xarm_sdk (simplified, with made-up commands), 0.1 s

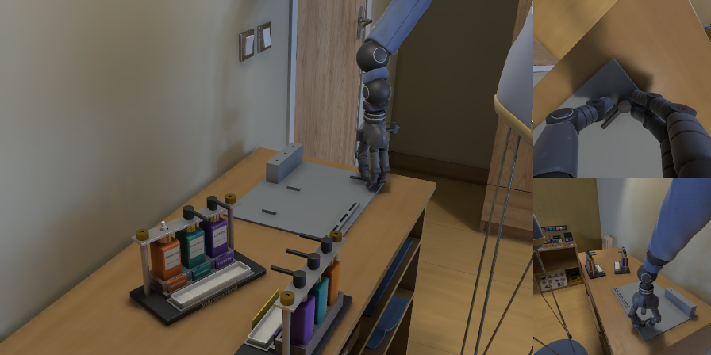R 315 -593 32, 0 0 -100, -30 95 0, 30, tips 0 -27 177, 15 25 178, -15 26 178. Base. Camera 705 1090 841, -5 -90 -43, -100 5 1
arm.set_servo_cartesian([314.9, -593.2, 32.1, -179.9, 0.2, -162.5])
arm.set_gripper_position(165)
arm.move_thumb(0.0, -26.7, 176.7)
arm.move_index(15.2, 25.1, 177.6)
arm.move_middle(-15.2, 25.7, 178.1)
base.move(0.0, 0.0, 0.0)

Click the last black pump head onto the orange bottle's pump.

arm.set_servo_cartesian([314.6, -592.7, 32.5, -179.9, 0.2, -162.5])
arm.set_gripper_position(157)
arm.move_thumb(0.0, -24.7, 176.7)
arm.move_index(15.2, 23.6, 177.6)
arm.move_middle(-15.2, 23.7, 178.1)
